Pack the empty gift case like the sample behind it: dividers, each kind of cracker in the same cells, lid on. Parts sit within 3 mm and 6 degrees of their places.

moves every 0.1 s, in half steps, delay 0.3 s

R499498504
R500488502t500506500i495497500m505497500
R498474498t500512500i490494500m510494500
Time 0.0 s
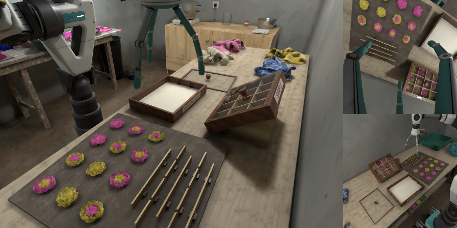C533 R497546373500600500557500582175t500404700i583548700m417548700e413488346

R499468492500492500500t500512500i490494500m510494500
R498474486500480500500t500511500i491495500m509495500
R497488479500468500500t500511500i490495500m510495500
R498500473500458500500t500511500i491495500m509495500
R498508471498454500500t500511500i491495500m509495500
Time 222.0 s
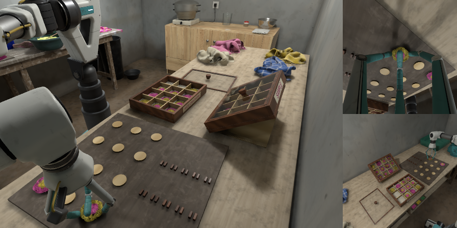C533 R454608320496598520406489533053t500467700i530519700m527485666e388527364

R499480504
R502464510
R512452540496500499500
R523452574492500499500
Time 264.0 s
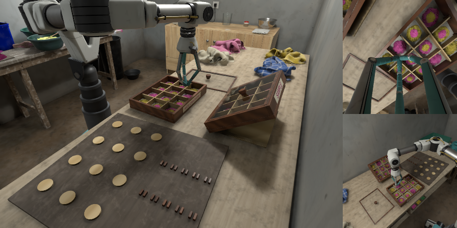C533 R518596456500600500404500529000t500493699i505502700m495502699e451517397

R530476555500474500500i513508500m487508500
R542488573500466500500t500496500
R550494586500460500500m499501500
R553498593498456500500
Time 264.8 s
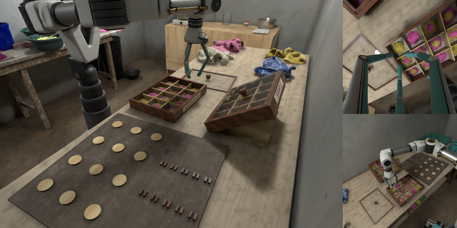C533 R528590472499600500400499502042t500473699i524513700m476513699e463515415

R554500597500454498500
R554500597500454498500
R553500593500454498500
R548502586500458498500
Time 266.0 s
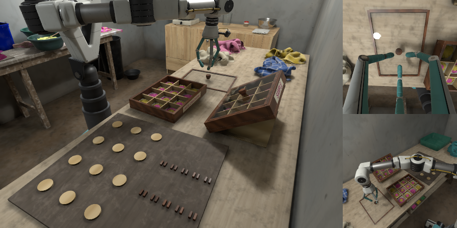C533 R549597507499600500416500446040t500473699i523513700m477513699e475523457

hold
hold
hold
hold
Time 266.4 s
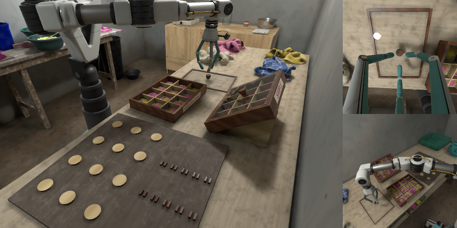C533 R549599508500600500416500446040t500473699i523513700m477513699e475523457

hold
hold
hold
R496498499
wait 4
R502510500
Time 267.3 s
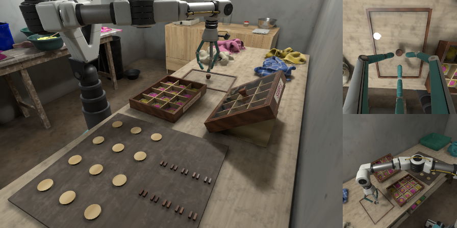C533 R549599507500600500416500446040t500473699i523513700m477513699e475523457

R508524499
R510538498
R510542498
R506542499
R504536501
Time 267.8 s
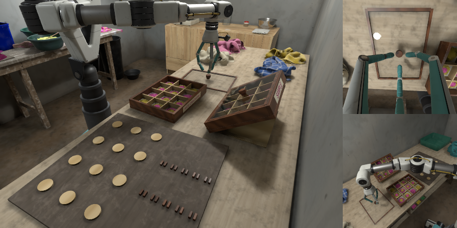C533 R550602507500600500416500446040t500473699i523513700m477513699e475525458

R500522500
hold
hold
R498500502
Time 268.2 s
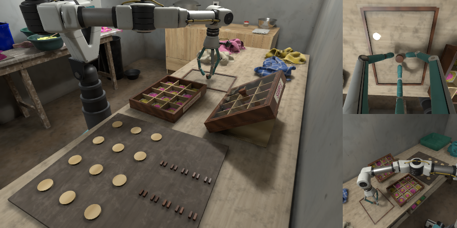C533 R551608507500600500416500446040t500473699i523513700m477513699e475529460

hold
hold
Rt500504500i495497500m504498500
hold
Rt500504500i495497500m504498500
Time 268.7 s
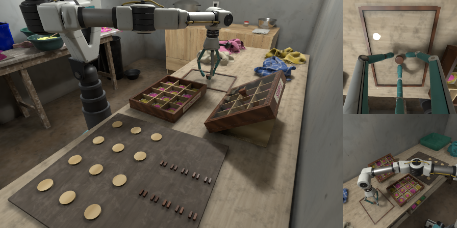C533 R551609507500600500416500446040t500473699i523513700m477513699e475529460

Rt500504500i495497500m504498500
Rt500504500i495498500m504498500
Rt500504500i495498500m504498500
Rt500504500i495497500m504498500
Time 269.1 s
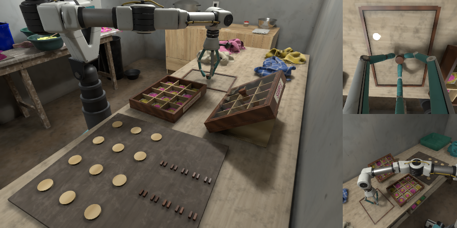C533 R551609507500600500416500446031t500478699i518510700m481511699e475529460

Rt500504500i500500499m499500500
Rt500504499i493496497m506496498
Rt500511496i483490493m516490494
Rt500518493i474485489m526485489
Rt500519492i474485488m526485488
R498488502t500519493
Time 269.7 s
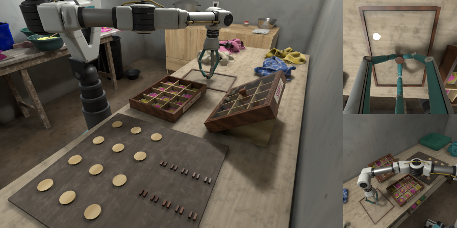C533 R551609507500600500416500446022t500483699i514508699m484509699e475529460

R498472502
R494446497m525485489
R487418490
R478406483500502500500
R472412473500506500500
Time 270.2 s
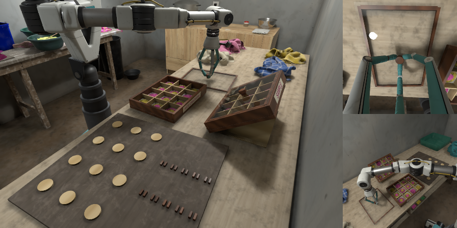C533 R551607507500600500416500446019t500484698i513508699m485509699e475529460

R466430471500516500500
R468450471500528500500
R468462471500540502500
R466470469500546502500
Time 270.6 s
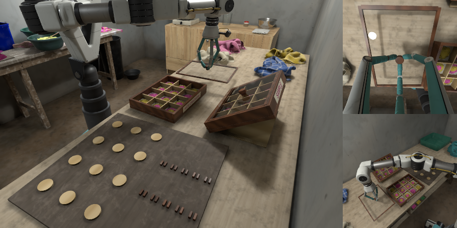C533 R548593503500600500414500449019t500484698i513508699m485509699e474520451

R461476464500548502500
R458480459500548500500e486482435
R452484456500550500500e482482431
R450484454500550500500e480484430
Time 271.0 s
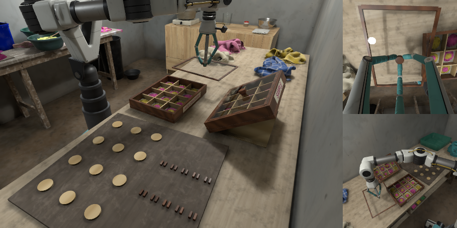C533 R543587498500600500405500470019t500484698i513508699m485509699e473516442

R449484452500550502500e476488430
R449486450500550502500e474488431
R447486449500550502500
R447486451500550502500
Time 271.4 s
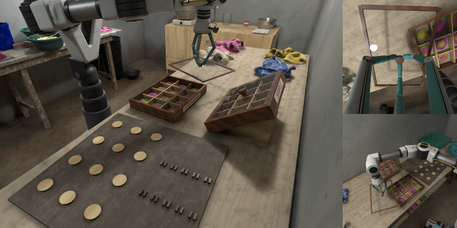C533 R535585490500600500400500498019t500484698i513508699m485509699e469513430

R447486451500550500500
R449486452500550500500
R449486452500550502500
R449486452500548502500
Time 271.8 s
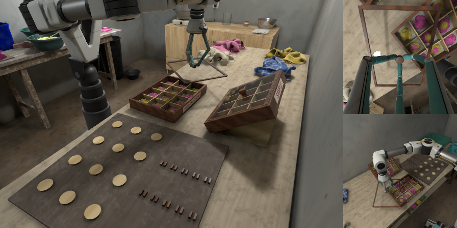C533 R528584483500600500402500522019t500484698i513508699m485509699e465511421

R449488452500548502500
R449486452500548502500
R449486452500550502500
R449486452500550500500t500518494m526486489
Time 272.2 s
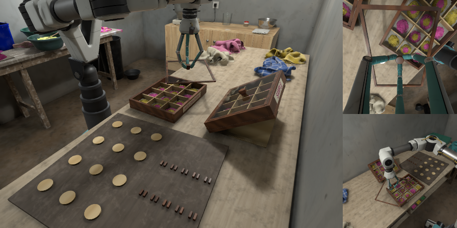C533 R520582475500600500412500548019t500484698i513508699m485509699e459509410

R448486454498550500500
R450488454498550500500
R454494459500546502500
R461504464500538502500
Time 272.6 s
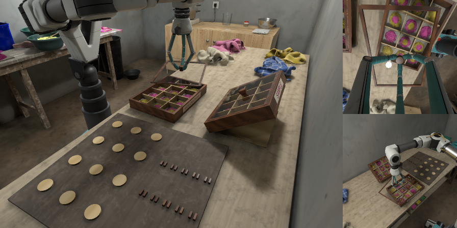C533 R512581466500600501429500571019t500484698i513508699m485509699e453508401

R472518473500528502500
R482530485
R491532495
hold
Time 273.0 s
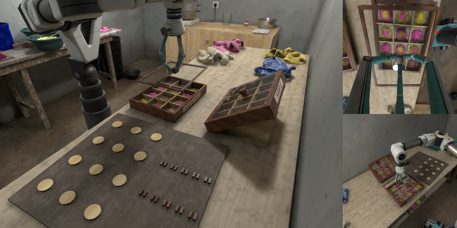C533 R505581459500600500449500586019t500484698i513508699m485509699e446507393

R498508502
R497502504
hold
hold
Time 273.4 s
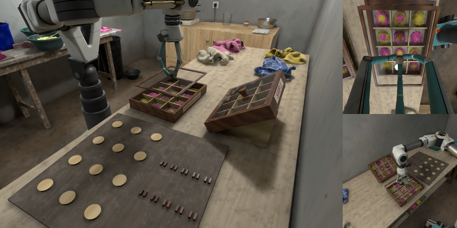C533 R503585458500600500453500588019t500484698i513508699m485509699e444509391

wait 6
R499496504
hold
Rm526485488
hold
hold
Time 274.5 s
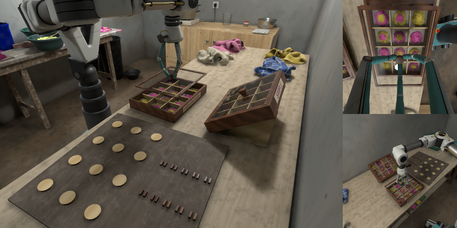C533 R503586458500600500453500588019t500484698i513508699m485509699e444509391

R493504495
R488514486502500500500
R483528477
R481534477e476516474
R485534481502500500500
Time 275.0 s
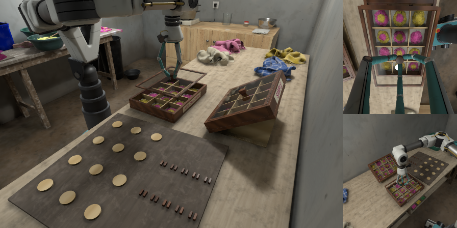C533 R503586458500600500453500588019t500484698i513508699m485509699e444509391

R489528490
R493526495
R496524499
R498522502
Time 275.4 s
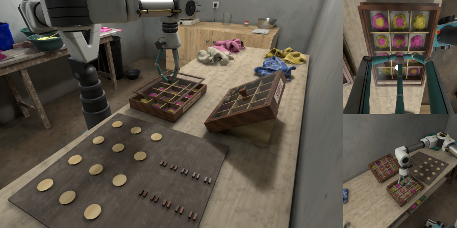C533 R501592454499600501453499588019t500484698i513508699m485509699e441512388

R498518502
R498512502
hold
hold
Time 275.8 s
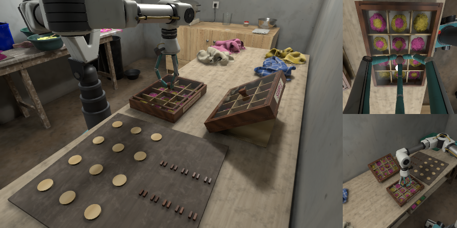C533 R500596453499600502453498588019t500484698i513508699m485509699e440514387

hold
hold
R499498504t500509497i487493495m514492495
Rt500501500i500500501m500500501
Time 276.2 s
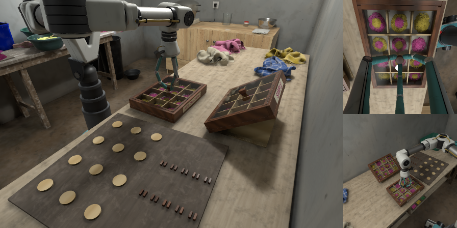C533 R500598453499600502453498588019t500484698i513508699m485509699e440515387

Rt500499500i501500500m499500500
Rt500499500i501501500m499501500
Rt500498500i501501499m499501499
Rt500498499i502501499m498501499
Rt500491500i509505500m493504500
Rt500491500i510505500m492504500
Rt500493501
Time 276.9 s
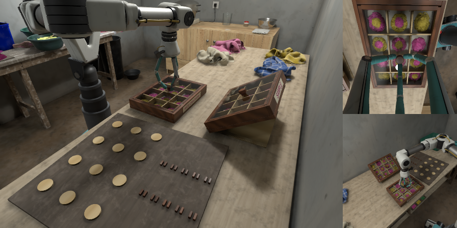C533 R500598453499600502453498588025t500481699i515509699m483510699e440515387

Rt500497501m497501500
R498490502
R498476502
R500452502
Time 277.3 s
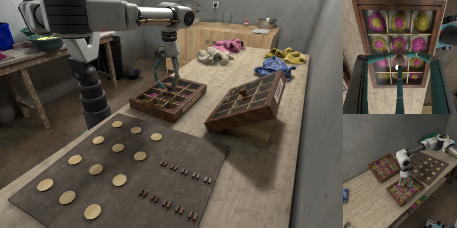C533 R500598453499600502453498588045t500471699i525514699m475514699e441515387

R500426502
R500406502
R498394502
R500402502
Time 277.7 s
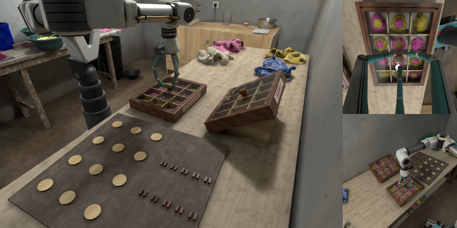C533 R500592453499600502453498588046t500471700i525515699m475514699e440513387

R499420504
R499446504
R500468502
hold
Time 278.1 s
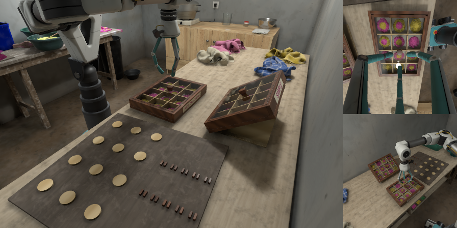C533 R500578453499600502453498588046t500471700i525515699m475514699e439507387

hold
hold
hold
hold
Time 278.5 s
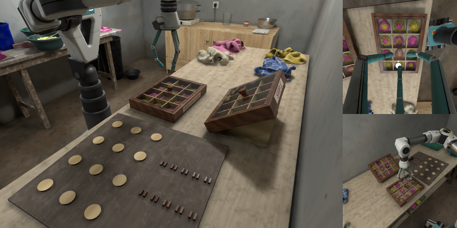C533 R500573453499600502453498588046t500471700i525515699m475514699e439504388

hold
hold
hold
hold
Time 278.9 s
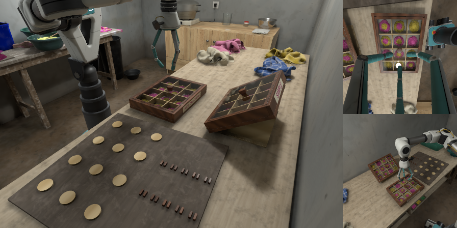C533 R500573453499600502453498588046t500471700i525515699m475514699e439504388

hold
hold
hold
hold
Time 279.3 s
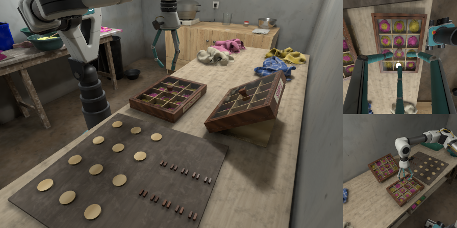C533 R500573453499600502453498588046t500471700i525515699m475514699e439504388

done
